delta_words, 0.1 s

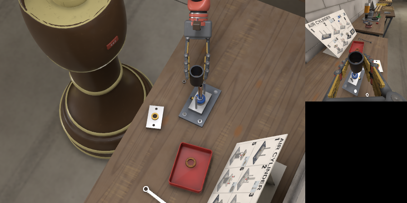R 32 1538 840, -6 59 -80, -100 0 8, 47. Camera 1767, -7 90 43, 100 8 0

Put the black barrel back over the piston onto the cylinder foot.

R right 13 down 18 near 5 tipnear 1 cw 2 close 6
